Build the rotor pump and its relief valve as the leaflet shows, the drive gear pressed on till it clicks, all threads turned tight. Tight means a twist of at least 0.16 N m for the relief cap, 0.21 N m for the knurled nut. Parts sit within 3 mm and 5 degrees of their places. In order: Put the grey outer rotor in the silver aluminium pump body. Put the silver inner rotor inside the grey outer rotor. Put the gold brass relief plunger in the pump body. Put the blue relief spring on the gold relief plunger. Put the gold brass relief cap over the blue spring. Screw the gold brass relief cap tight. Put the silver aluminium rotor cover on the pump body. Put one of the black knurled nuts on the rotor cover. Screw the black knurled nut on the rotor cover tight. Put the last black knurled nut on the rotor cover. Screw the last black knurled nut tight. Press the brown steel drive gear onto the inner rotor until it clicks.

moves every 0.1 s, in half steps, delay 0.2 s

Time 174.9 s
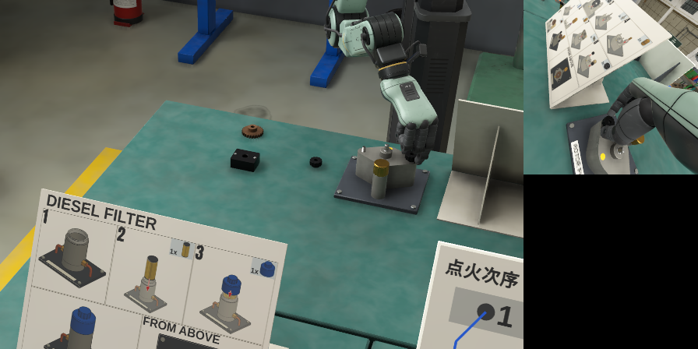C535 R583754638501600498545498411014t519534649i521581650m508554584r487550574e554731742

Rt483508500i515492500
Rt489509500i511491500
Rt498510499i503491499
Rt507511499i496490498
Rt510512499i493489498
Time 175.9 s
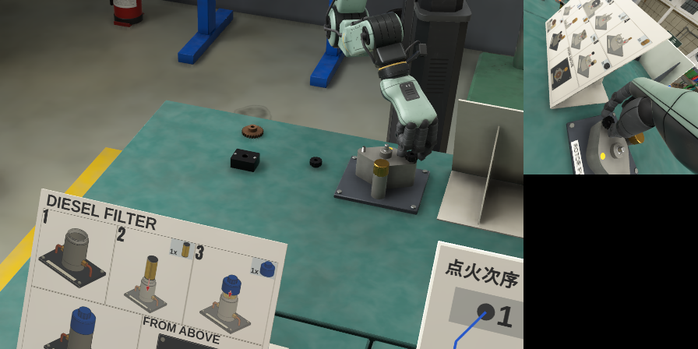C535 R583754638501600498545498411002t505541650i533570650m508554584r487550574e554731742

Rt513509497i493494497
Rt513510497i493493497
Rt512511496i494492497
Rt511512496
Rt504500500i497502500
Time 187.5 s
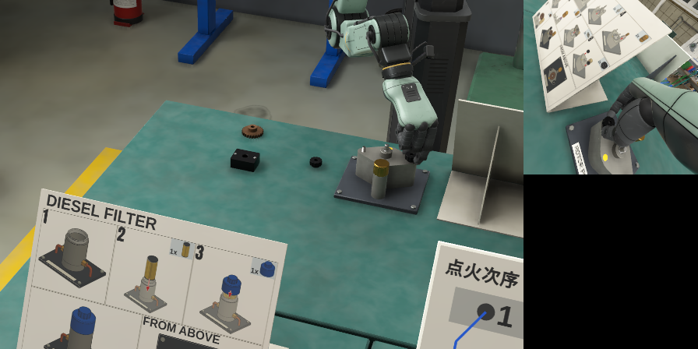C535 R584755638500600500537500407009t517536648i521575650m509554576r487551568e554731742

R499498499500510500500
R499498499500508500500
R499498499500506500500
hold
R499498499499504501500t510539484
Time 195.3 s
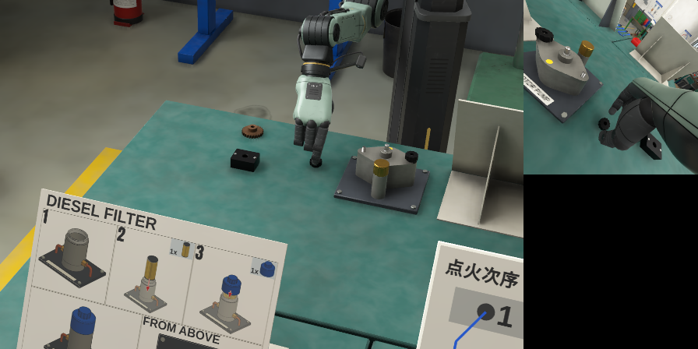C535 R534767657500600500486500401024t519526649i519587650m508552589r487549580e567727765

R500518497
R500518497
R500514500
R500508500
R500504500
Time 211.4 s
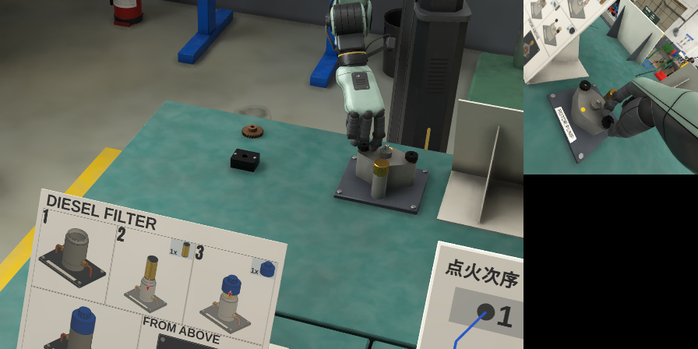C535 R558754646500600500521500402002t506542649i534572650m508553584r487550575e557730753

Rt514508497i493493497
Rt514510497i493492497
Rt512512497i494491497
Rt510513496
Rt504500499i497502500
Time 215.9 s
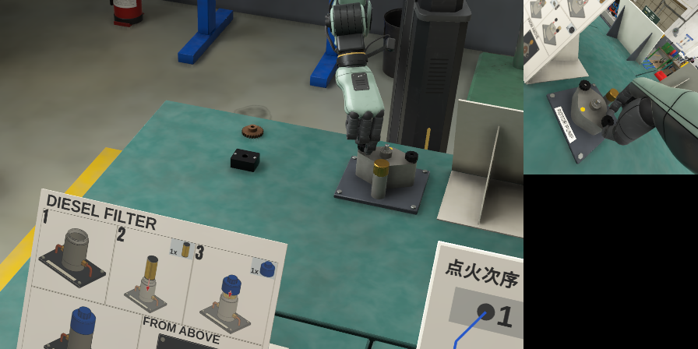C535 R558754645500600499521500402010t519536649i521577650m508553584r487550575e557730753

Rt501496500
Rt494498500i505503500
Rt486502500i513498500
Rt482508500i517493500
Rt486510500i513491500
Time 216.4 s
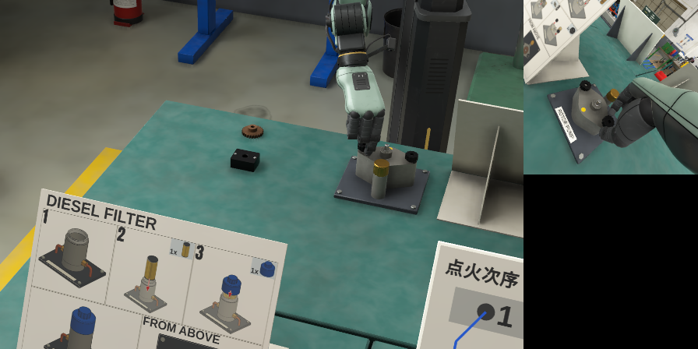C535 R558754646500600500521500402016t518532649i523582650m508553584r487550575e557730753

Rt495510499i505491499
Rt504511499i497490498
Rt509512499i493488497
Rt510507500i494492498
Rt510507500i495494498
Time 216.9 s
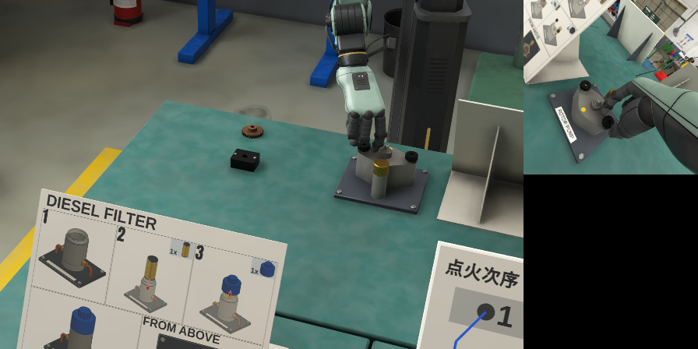C535 R558754646500600500521500402000t503543649i536570649m508553584r487550575e557730753

Rt511506499i495494497
Rt512507498i494494497
Rt513507498i493494497
Rt514508497i493493497
Rt513510497i493492497
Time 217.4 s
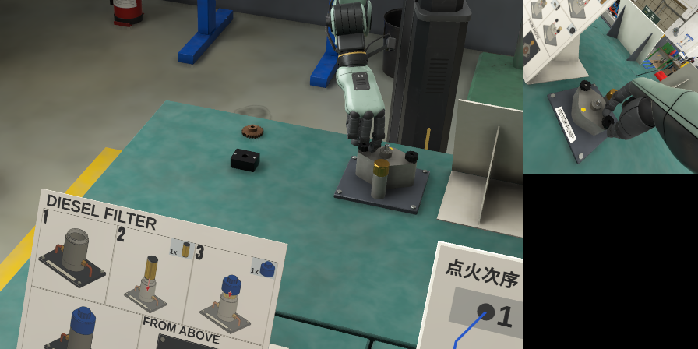C535 R558754646500600500521500402005t508539649i530574650m508553584r487550575e557730753

Rt513511497i494491497
R500500500
Rt505500499i498501500
Rt502497499i499504500
Rt501496499i499505500
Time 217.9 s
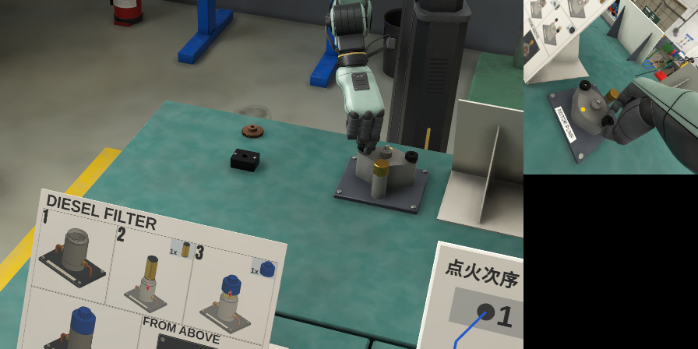C535 R558754646500600500521500402010t520536650i521577650m508553584r487550575e557730753

Rt497498500i503504500
Rt489501500i510500500
Rt483506500i516495500
Rt483509500i515491500
Rt491510500i508491500
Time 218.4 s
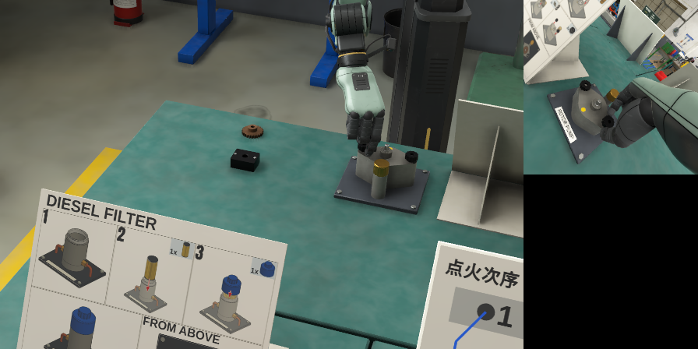C535 R558754646500600500521500402014t511534649i530581650m508553584r487550575e557730753

Rt501511499i500490498
Rt508512499i494489497
Rt510511499i494489497
Rt510506500i495493499
Rt511506499i495494498
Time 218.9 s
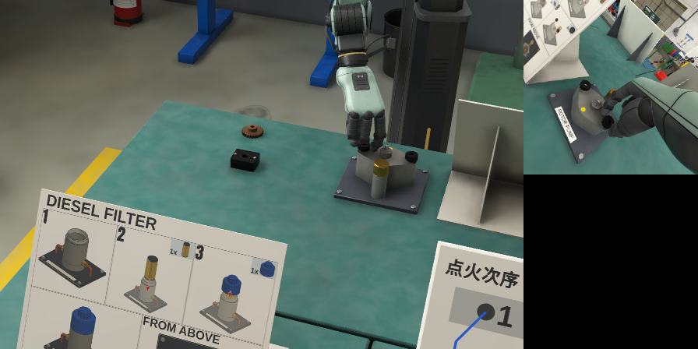C535 R558754646500600500521500402000t503544649i536570649m508553584r487550575e557730753

Rt512506499i494495497
Rt513507498i494494497
Rt514508498i493494497
Rt514509497i493493497
Rt514510497i493492497
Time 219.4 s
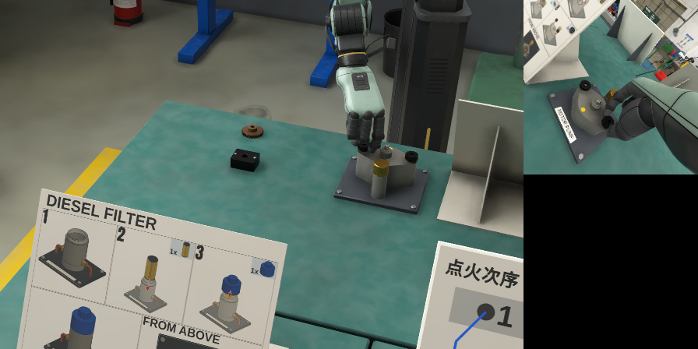C535 R558754645500600500521500402005t508539649i531574650m508553584r487550575e557730753

Rt512512496i495490497
hold
Rt503499499i498503500
Rt502496499i499505500
Rt500496500i501505500
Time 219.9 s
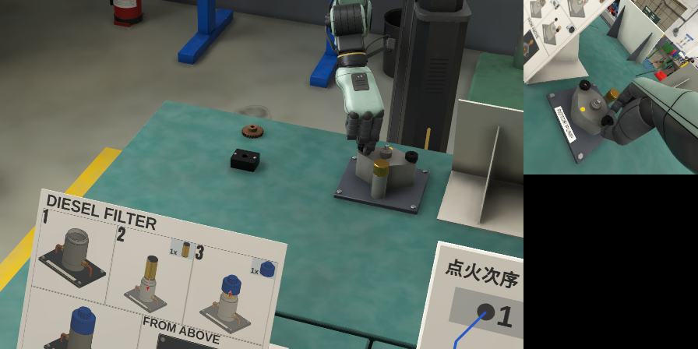C535 R558754645500600499521500402011t520535649i520578650m508553584r487550575e557730753

Rt492499500i507502500
Rt485504500i514497500
Rt482509500i517492500
Rt488510500i512491500
Rt497510500i503491499
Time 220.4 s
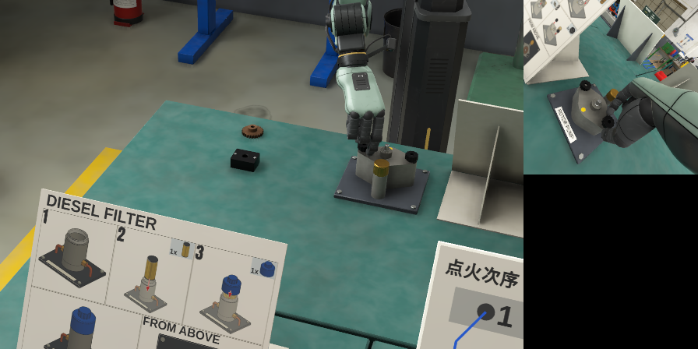C535 R558754646500600500521500402011t507536649i534579650m508553584r487550575e557730753

Rt506511499i496489498
Rt509511499i493489497
Rt511507500i495493498
Ri495494498
Rt512506499i495494498
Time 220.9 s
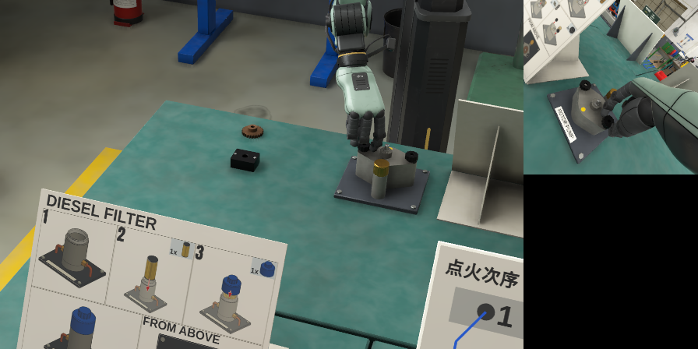C535 R558754646500600500521500402000t504543649i535570650m508553584r487550575e557730753

Rt512507498i494494497
Rt513507497i493494496
Rt514508497i492493497
Rt514510497i493492497
Rt513512496i494491497
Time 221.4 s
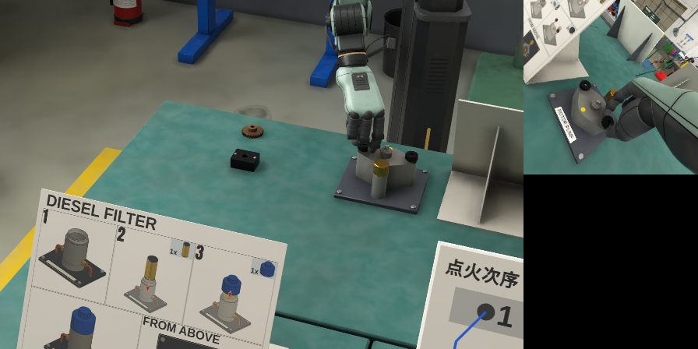C535 R558754645500600500521500402008t511537649i528575650m508553584r487550575e557730753

hold
Rt504500499i497502500
Rt502497500i499505500
Rt501496500i499505500
Rt496498500i504503500
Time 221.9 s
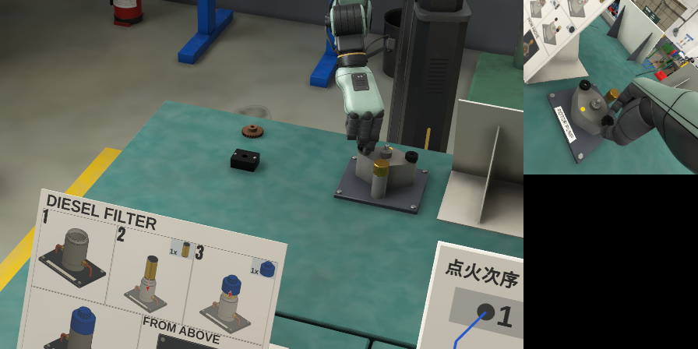C535 R558754645500600499521500402012t520535649i520578650m508553584r487550575e557730753

Rt488501500i512499500
Rt482507500i517494500
Rt484509500i515491500
Rt493510499i507491499
Rt503511499i498490498
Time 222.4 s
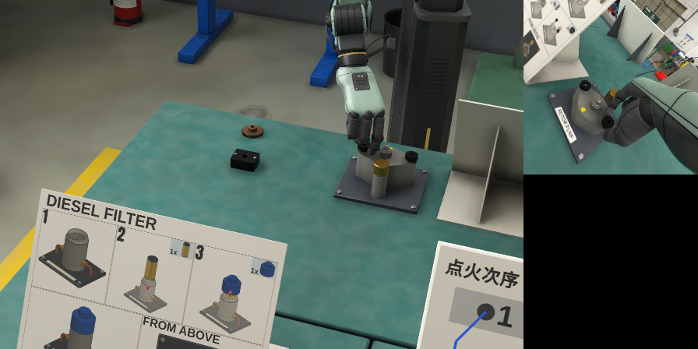C535 R558754646500600500521500402009t503537649i537577650m508553584r487550575e557730753

Rt509512499i493488497
Rt511508500i494492498
Rt510507500
Rt511506499i495494498
Rt512506498i494494497
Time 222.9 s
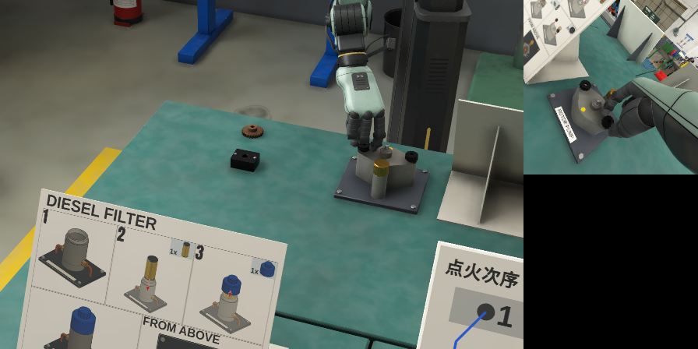C535 R558754646500600500521500402000t504543649i535570650m508553584r487550575e557730753

Rt513507498i493494497
Rt514508497i493494497
Rt514510497i493493497
Rt513511497i493491497
Rt511512496
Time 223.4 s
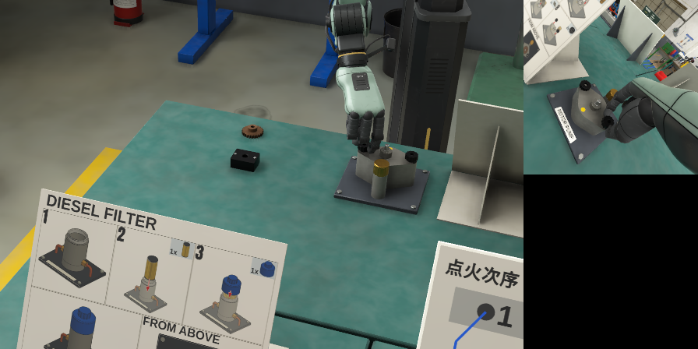C535 R558754645500600500521500402009t513537649i527576650m508553584r487550575e557730753

Rt506500499i497501500
Rt503498499i499504500
Rt502496500i499505500
Rt498497500i501504500
Rt490500500i508501500
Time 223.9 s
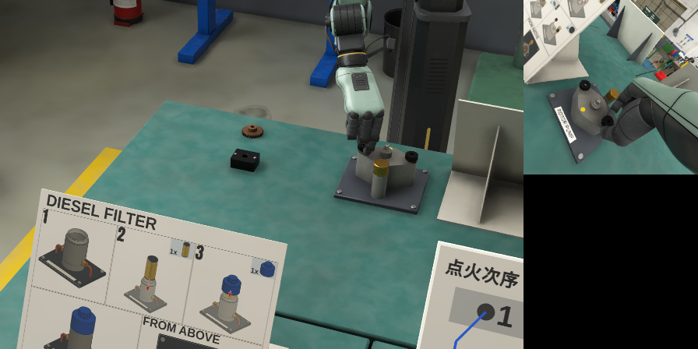C535 R558754646500600500521500402013t521534649i521580650m508553584r487550575e557730753

Rt483505500i515496500
Rt482509500i516492500
Rt489510500i510491500
Rt500511500i502490499
Rt508512499i496489498
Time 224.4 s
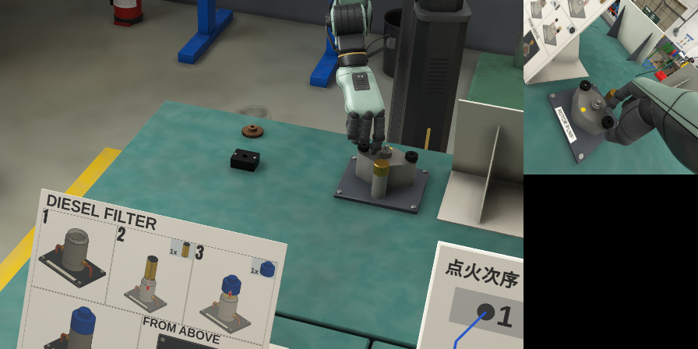C535 R558754646500600500521500402008t502537649i537577650m508553584r487550575e557730753

Rt510511499i494489497
Rt510507500i495493498
Rt511506499i495494497
Rt512506498i494494497
Rt513506498i494494497
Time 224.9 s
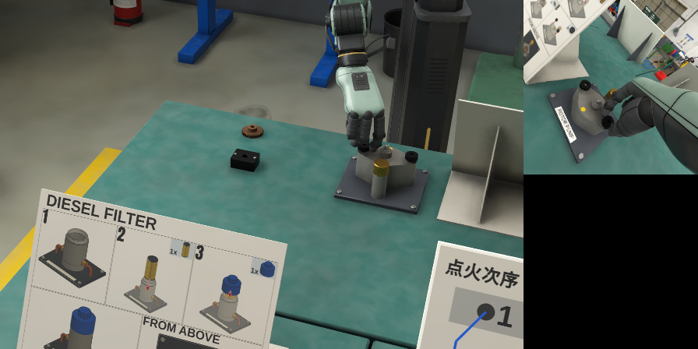C535 R558754646500600500521500402000t504543649i535570650m508553584r487550575e557730753

R500500500t513507497i492494497
Rt514509497i493493497
Rt514510497i493492497
Rt512512497i495491497
hold
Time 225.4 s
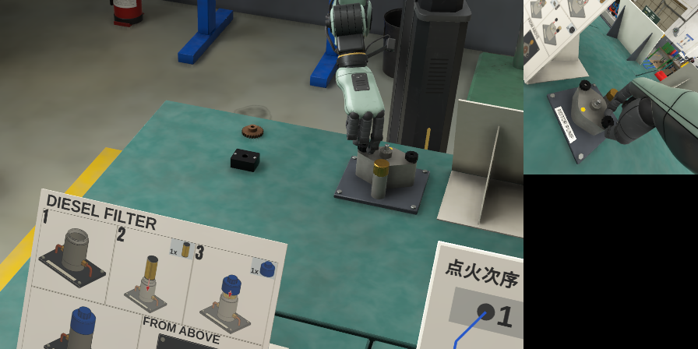C535 R558754645500600499521500402009t515536649i525576650m508553584r487550575e557730753

Rt504500499i498502500
Rt502496499i499505500
Rt501496499
Rt494498500i505503500
Rt486503500i513498500
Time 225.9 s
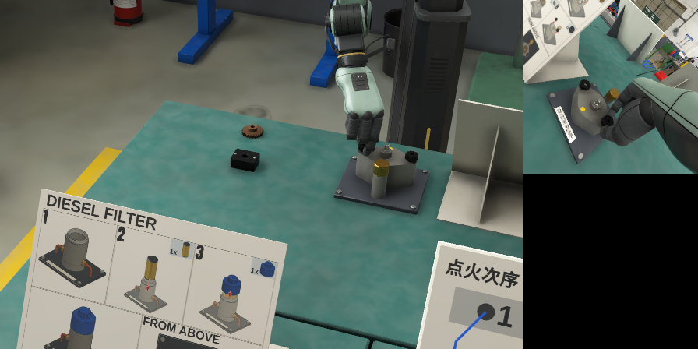C535 R558754646500600499521500402014t521533649i520580650m508553584r487550575e557730753

Rt482508500i517493500
Rt486510500i513491500
Rt495510500i505491499
Rt504511499i497490498
Rt509512499i494489497
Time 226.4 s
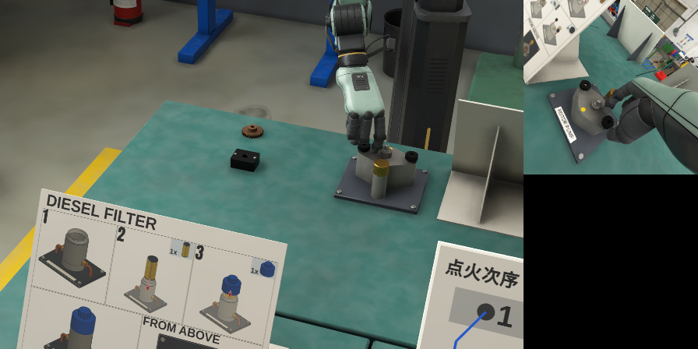C535 R558754646500600500521500402005t502539649i538574650m508553584r487550575e557730753

Rt511507500i495493498
Ri495494498
Rt511506499i495494498
Rt512506498i494494497
Rt513507497i493494497
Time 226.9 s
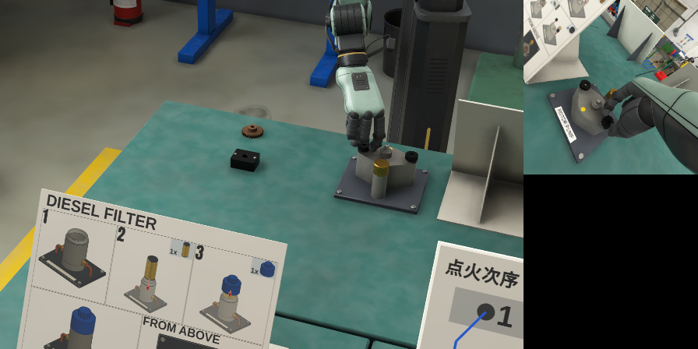C535 R558754646500600500521500402001t505542649i534571650m508553584r487550575e557730753

Rt513508497i492493497
Rt513510497i492492497
Rt513511497i494491497
hold
R501500501t506500499i498501500
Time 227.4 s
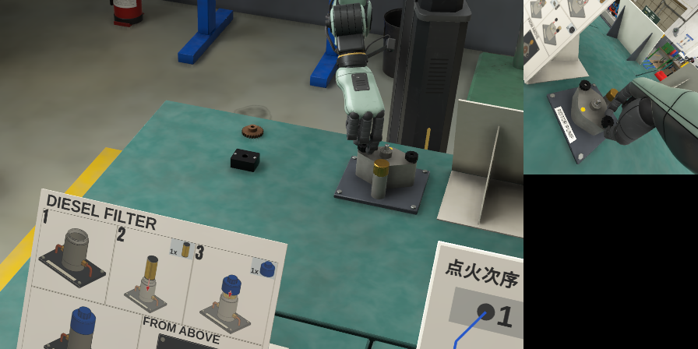C535 R558754645500600499521500402010t516536649i523577650m508553584r487550575e557730753

Rt503498499i499504500
Rt502496499i499505500
Rt497498500i503504500
Rt489500500i510500500
Rt482506500i515495500
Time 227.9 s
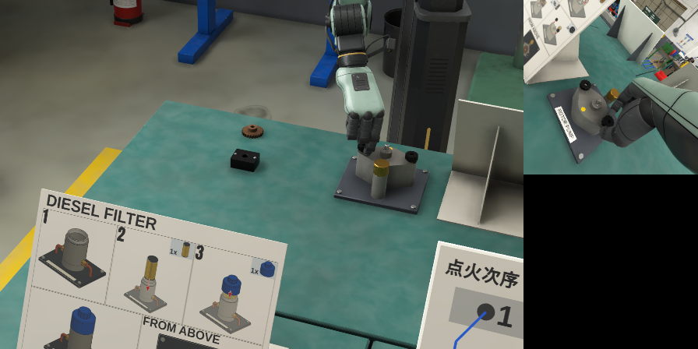C535 R558754646500600500521500402015t521533648i520581650m508553584r487550575e557730753

Rt482509500i515491500
Rt491510500i509491500
Rt501511500i500490499
Rt509512499i494489497
Rt510511499i494489497
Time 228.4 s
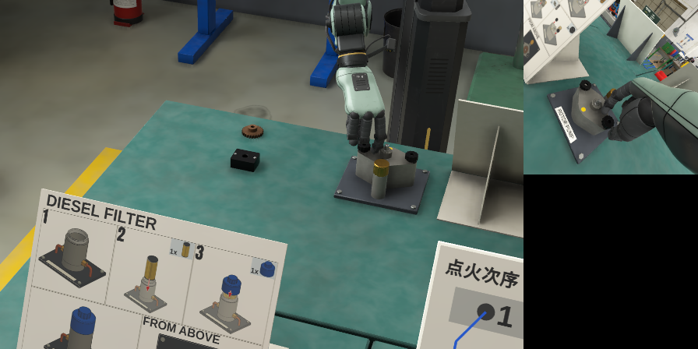C535 R558754646500600500521500402001t502542649i538572650m508553584r487550575e557730753

Rt510507500i495494498
Rt511506500i495494498
Rt512506499i494495497
Rt513506498i493494497
Rt514507497i493494497
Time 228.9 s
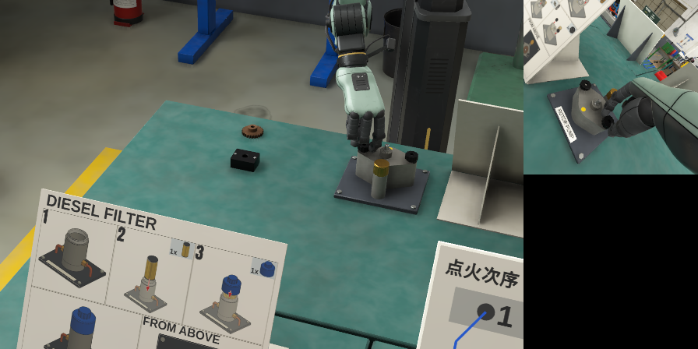C535 R558754646500600500521500402002t506541649i533572650m508553584r487550575e557730753

Rt514509497i493493497
Rt513511497i493491497
Rt512512496
hold
Rt504499499i499503500
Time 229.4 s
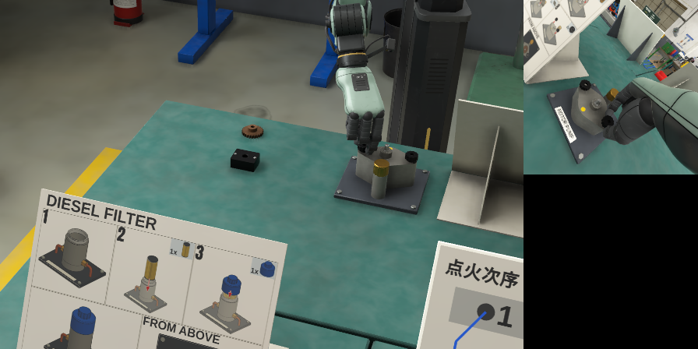C535 R558754645500600500521500402010t518536649i522577650m508553584r487550575e557730753

Rt502496500i499505500
Rt499496500i500505500
Rt492499500i507502500
Rt484503500i514497500
Rt482508500i517492500
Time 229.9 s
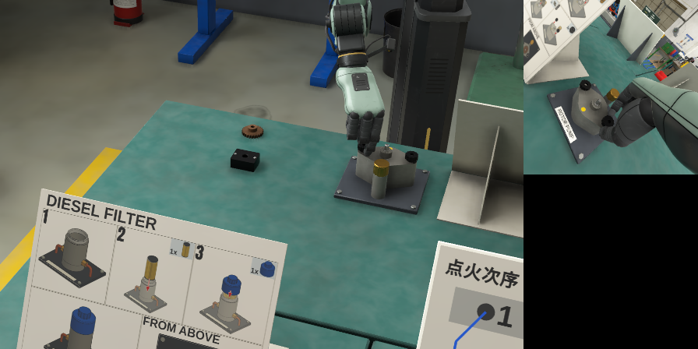C535 R558754646500600500521500402016t519532649i522582650m508553584r487550575e557730753

Rt488510500i512491500
Rt497511499i503491499
Rt506512499i496489498
Rt509512499i493488497
Rt511507500i495493498
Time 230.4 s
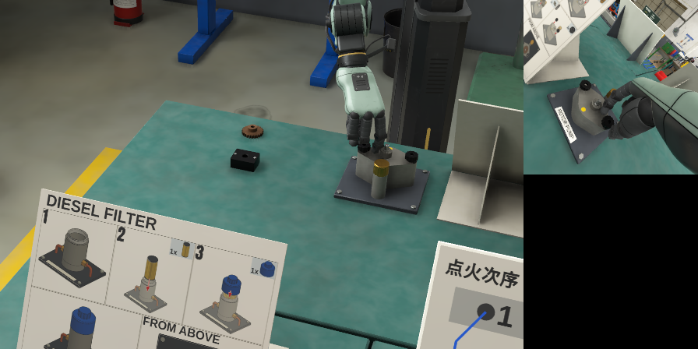C535 R558754646500600500521500402000t502544649i537570649m508553584r487550575e557730753

Ri495494498
Rt512506499i495494497
Rt513506498i494494497
Rt514507497i493494496
Rt514508497i492493497
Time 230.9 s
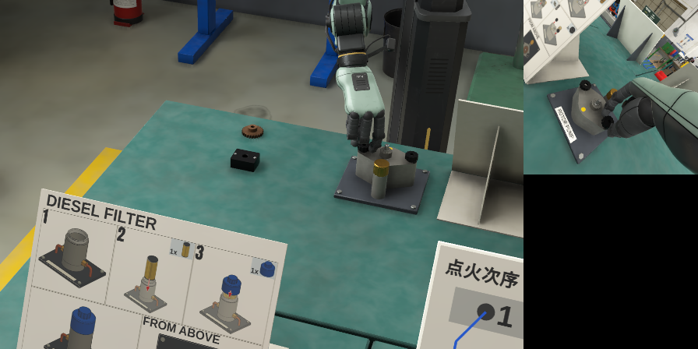C535 R558754646500600500521500402002t506541649i534572650m508553584r487550575e557730753

Rt513510497i492492497
Rt512512497i494491497
Rt510513496i497490497
Rt504500499i498502500
Rt503497499i499505500
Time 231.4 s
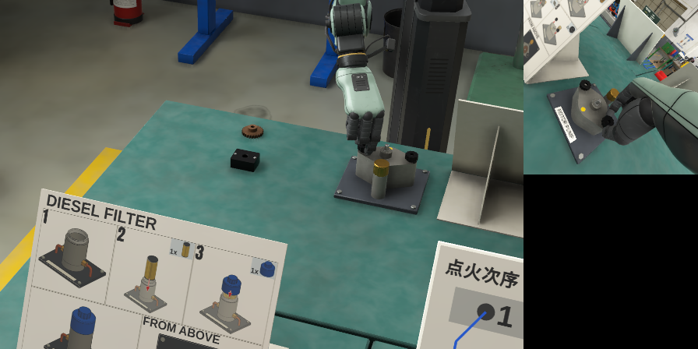C535 R558754646500600500521500402010t519536649i521577650m508553584r487550575e557730753

Rt501496500
Rt495498500i504503500
Rt487501500i511499500
Rt482507500i516494500
Rt484509500i515491500
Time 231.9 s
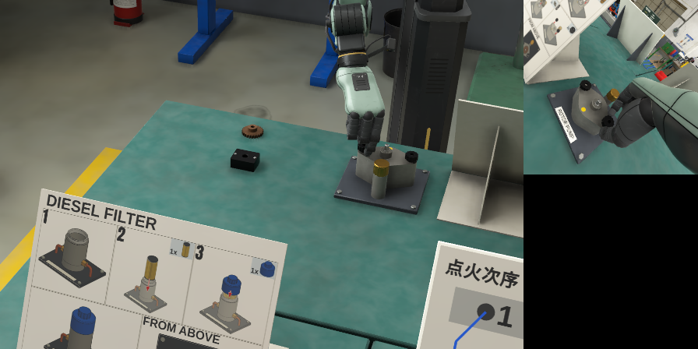C535 R558754646500600500521500402016t515532649i525582650m508553584r487550575e557730753

Rt493510500i507491500
Rt503511499i499490498
Rt510512499i494488497
Rt511508500i494492498
hold
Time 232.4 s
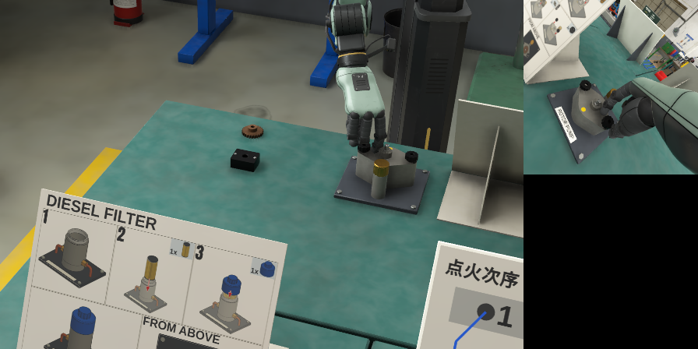C535 R558754646500600500521500402000t503544649i537570649m508553584r487550575e557730753

Rt511506499i495494498
Rt512507498i495494497
Rt513507498i493494497
Rt514508497i493494496
Rt514509497i492493497
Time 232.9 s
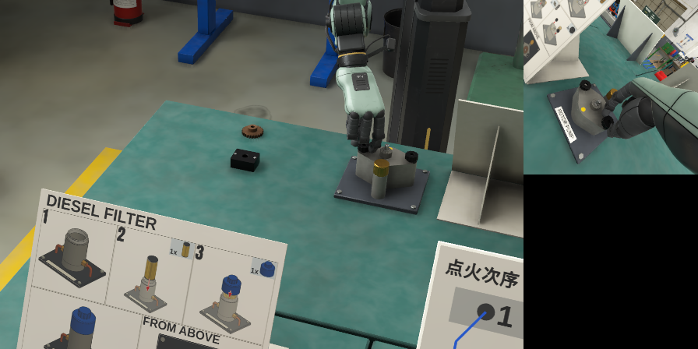C535 R558754646500600500521500402003t507540649i533573650m508553584r487550575e557730753

Rt513511497i493491497
Rt512512496
Rt506500499i497501500
Rt503498499i499503500
Rt502496500i499505500
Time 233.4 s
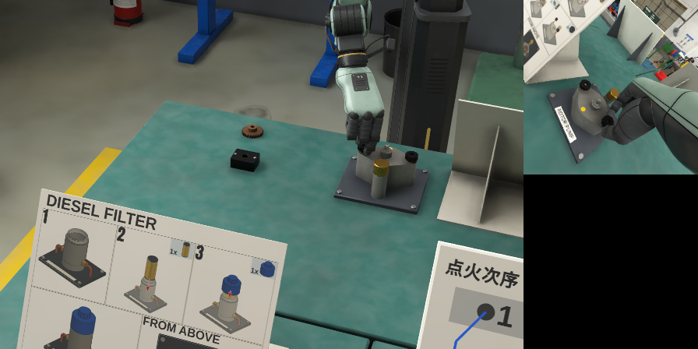C535 R558754646500600499521500402011t520536649i521578650m508553584r487550575e557730753

Rt498497500i502504500
Rt490500500i508501500
Rt483505500i515496500
Rt482509500i516492500
Rt489510500i510491500
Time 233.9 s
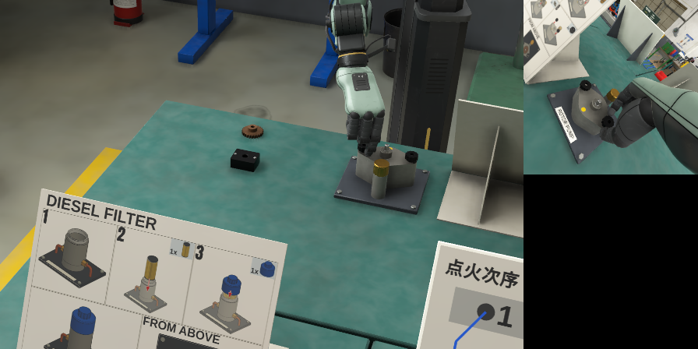C535 R558754646500600500521500402015t512533649i529581650m508553584r487550575e557730753

Rt500510500i502490499
Rt508512499i495489498
Rt510511499i494489497
Rt510507500i495493498
Rt510506499i495494497
